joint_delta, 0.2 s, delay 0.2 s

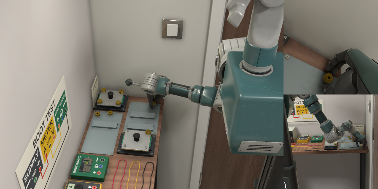R joints -10 28 22 88 -9 -83 84, 312 -565 7, -1 -2 -100, -20 -98 2, 31, tips 15 24 124, 24 70 125, 6 70 125, -10 40 66, -22 39 60. Torso joints 856. Base. Camera 290 770 1108, 4 -78 -62, -100 -5 0

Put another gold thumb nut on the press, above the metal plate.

R499499501501500501500490t500505500i500495500m500495500r500500500l500500500 B500500500
